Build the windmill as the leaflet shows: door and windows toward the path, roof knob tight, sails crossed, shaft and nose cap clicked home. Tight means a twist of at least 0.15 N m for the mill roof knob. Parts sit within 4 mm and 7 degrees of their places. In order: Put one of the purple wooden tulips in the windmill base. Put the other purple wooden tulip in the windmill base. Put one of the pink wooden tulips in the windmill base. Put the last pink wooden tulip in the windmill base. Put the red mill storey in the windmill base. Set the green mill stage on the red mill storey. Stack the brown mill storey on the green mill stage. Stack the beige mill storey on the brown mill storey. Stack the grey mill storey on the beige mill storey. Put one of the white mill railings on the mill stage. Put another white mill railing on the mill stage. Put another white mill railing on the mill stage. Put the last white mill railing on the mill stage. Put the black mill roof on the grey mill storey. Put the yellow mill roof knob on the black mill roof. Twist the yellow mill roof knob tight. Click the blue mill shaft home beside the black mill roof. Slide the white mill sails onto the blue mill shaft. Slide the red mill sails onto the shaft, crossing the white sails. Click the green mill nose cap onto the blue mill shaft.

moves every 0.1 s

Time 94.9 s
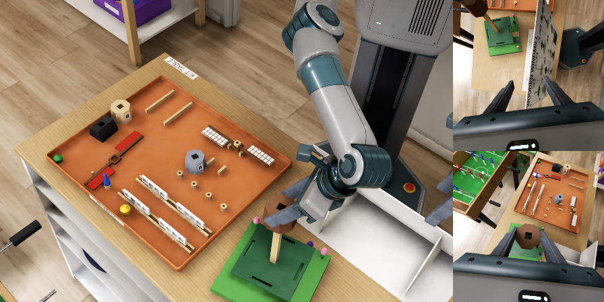C550 R527739415453585525549501587063e545676483 L606730411481598511549500587080e696683435

hold
hold
R499502504
hold
hold
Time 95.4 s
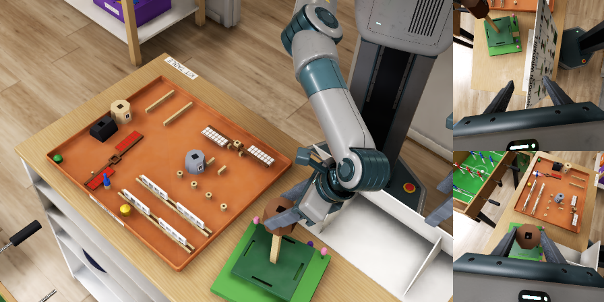C550 R527741415454585525549501587063e545677482 L606730411481598511549500587080e696684435

R500510504
R500522504
R500536504
R500543504
R500547504
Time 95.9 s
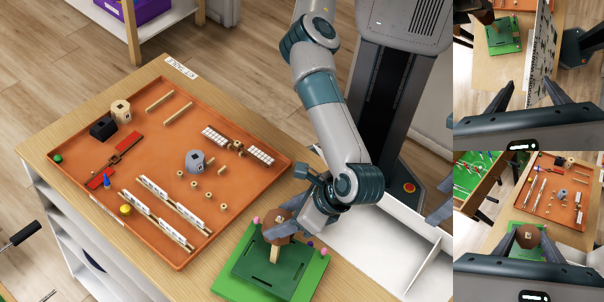C550 R527753415454585526549501587063e544683482 L606730411481598511549500587080e696684435

R500548504
R500548504
R500546504
R500542504
R500535504
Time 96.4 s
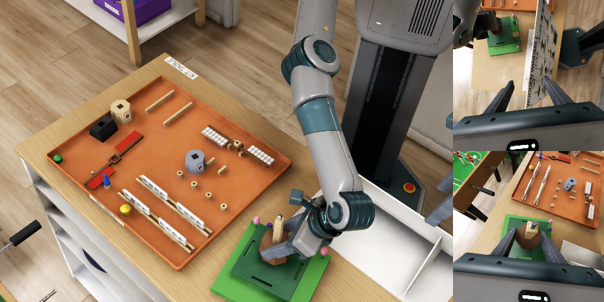C550 R527773414454585526549501587063e546696481 L606730411481598511549500587080e696684435

R500527504
R500519504
R500513504
R500509504
R500505504
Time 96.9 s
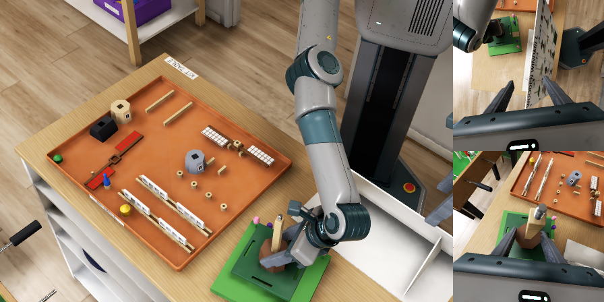C550 R527781414454585526549501587063e549703480 L606730411481598511549500587080e696683435

hold
hold
hold
R500501504500500500516
hold
hold
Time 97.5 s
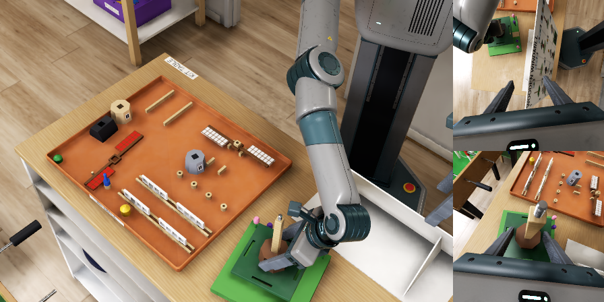C550 R527782415454585526549500587079e550704480 L606730411481598511549500587080e696684435

hold
R502492502
R507480499
R513469496
R516461495
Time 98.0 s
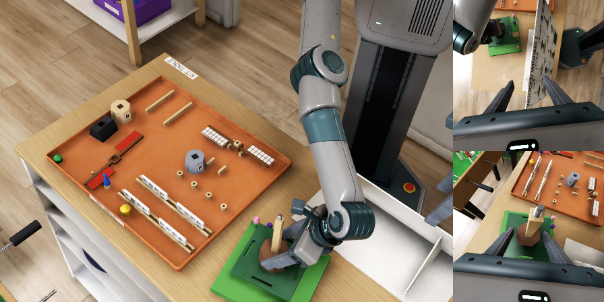C550 R528778414454585526549500587079e553702480 L606730411481598511549500587080e696684435

R512462499
R502467504
R485476514499503499500
R468486525498507498500
R454493536498514497500
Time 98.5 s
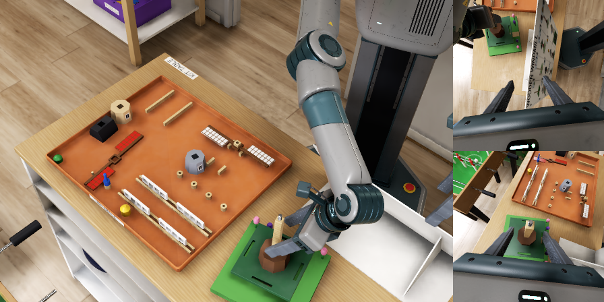C550 R528764415455585526552501586079e545691481 L606730411481598511549500587080e696683434

R445498544498519497500
R441501549498524497500e436490525
R440504553498525497500
R440504555499526497500
R441505557500526498500
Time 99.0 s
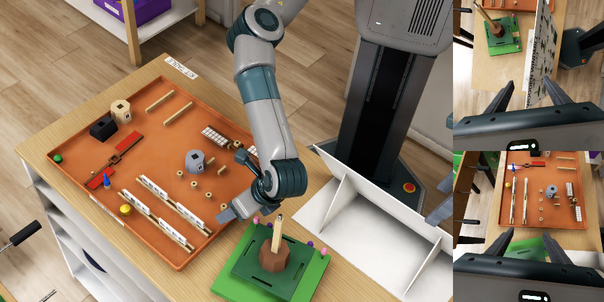C550 R503765435468588536577502564079e514684494 L606730411481598511549500587080e696684435

R442506558501527498500
R444507559501526499500
R445507560502526500500
R447507561503526500500
R448507562504526500500
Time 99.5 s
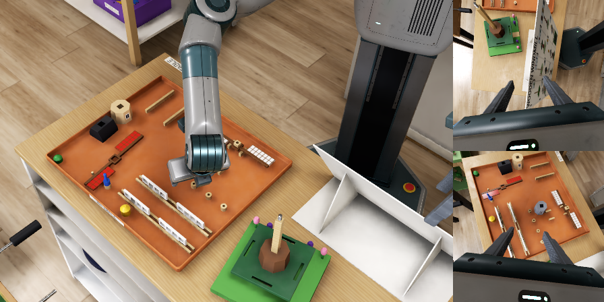C550 R478768461487588546596500528079e491686512 L606730411481598511549500587080e696684435

R450507563504525501500
R450508563504520501500
R451509564503513501500e471505542
R452510564e473501544
R453510565501502501500
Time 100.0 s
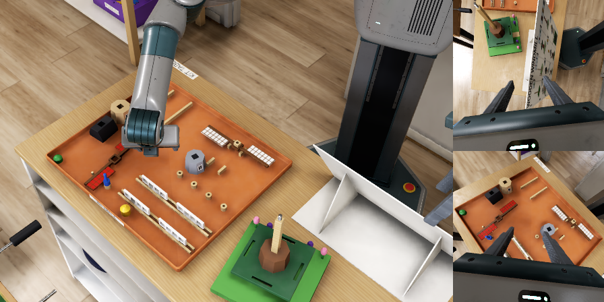C550 R455773489500585552600500501079e475688533 L606730411481598511549500587080e696683435

R455511566
R456511567
R458513568500500500500
R460514569
R463516568
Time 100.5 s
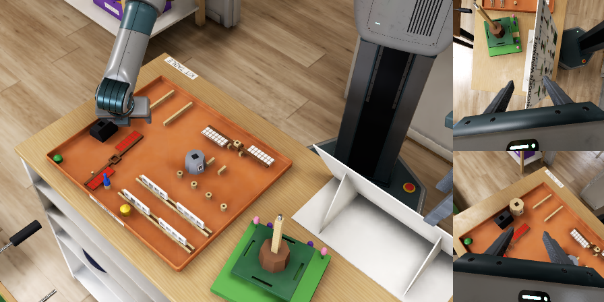C550 R435779518500585553600500501079e465689557 L606730411481598511549500587080e696684435

R468516566
R474517561
R480518553e494513537
R486517544
R491516534
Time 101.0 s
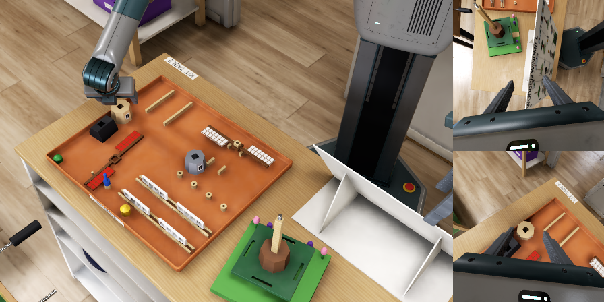C550 R424787544500585553600500501079e462694577 L606730411481598511549500587080e696684435

R495515523
R498513513
R500509505
R501504502
hold
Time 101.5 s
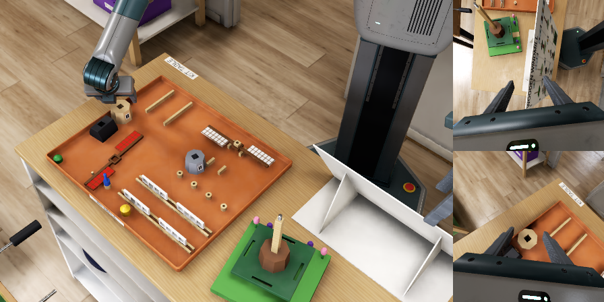C550 R422793550500585553600500501079e461696580 L606730411481598511549500587080e696684435

R502499501
hold
hold
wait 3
R501505498500500500503
R501511496
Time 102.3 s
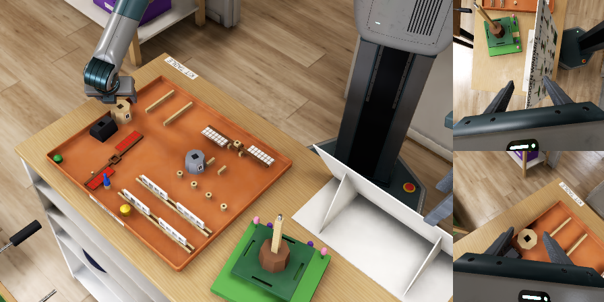C550 R422793550500585553600500501083e461697580 L606730411481598511549500587080e696684435

R501516497
R501515499
R501512500
R501508500
hold
